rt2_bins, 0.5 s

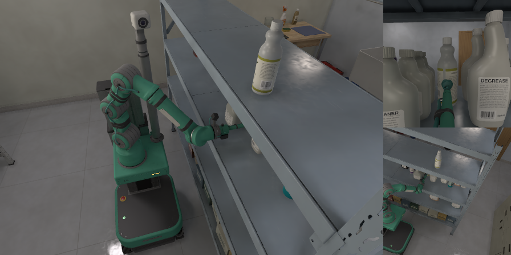R 305 628 75, -2 100 0, 99 2 16, 0. Camera 997 117 776, -71 19 -67, 26 96 -1

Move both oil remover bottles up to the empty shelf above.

0 128 130 128 128 128 128 255
